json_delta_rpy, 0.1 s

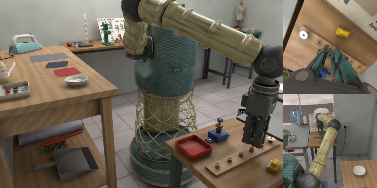R 884 24 58, 0 0 -100, 60 -80 0, 18. Base. Camera 1363 -382 420, -92 13 -38, 15 99 -1

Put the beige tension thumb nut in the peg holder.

{"arm": {"position": {"x": 0.0, "y": -0.6, "z": -1.9}, "rotation": {"roll": 0.0, "pitch": 0.0, "yaw": -5.5}, "grip": 0.09}}
